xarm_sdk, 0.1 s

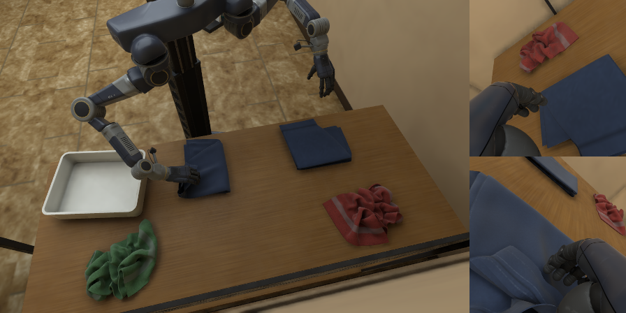R 325 -323 39, 10 17 -98, 49 85 20, 63, tips 15 7 124, 21 86 126, 4 85 125, -13 86 122, -28 88 109. L 449 345 263, 0 0 -100, -94 34 0, 96, tips 15 12 123, 21 -106 124, 4 -106 125, -13 -107 122, -28 -104 102. Base. Camera 844 -479 1079, -39 33 -86, 66 75 -1
right.set_servo_cartesian([325.2, -322.5, 39.2, 168.7, 0.1, 149.8])
right.set_gripper_position(562)
right.move_thumb(14.9, 7.2, 123.9)
right.move_index(21.1, 86.0, 125.7)
right.move_middle(4.0, 85.3, 125.3)
right.move_ring(-12.8, 85.6, 121.6)
right.move_little(-27.6, 87.8, 109.0)
left.set_servo_cartesian([448.8, 345.1, 263.0, 179.9, -0.2, -109.9])
left.set_gripper_position(850)
left.move_thumb(14.9, 12.2, 122.9)
left.move_index(21.2, -106.0, 124.0)
left.move_middle(3.7, -106.3, 125.0)
left.move_ring(-12.8, -106.8, 121.6)
left.move_little(-28.2, -104.2, 102.3)
base.move(0.0, 0.0, 0.0)

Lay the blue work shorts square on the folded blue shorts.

right.set_servo_cartesian([325.2, -323.2, 43.6, 170.5, 0.0, 149.8])
right.set_gripper_position(558)
right.move_thumb(15.0, 7.4, 124.0)
right.move_index(20.9, 85.2, 125.2)
right.move_middle(4.0, 85.2, 125.0)
right.move_ring(-12.8, 86.3, 121.4)
right.move_little(-28.1, 87.2, 109.2)
left.set_gripper_position(847)
left.move_thumb(15.0, 12.3, 122.9)
left.move_index(21.1, -105.4, 123.8)
left.move_middle(3.8, -106.4, 124.6)
left.move_little(-28.5, -104.6, 102.4)
base.move(-0.2, 0.2, 0.0)
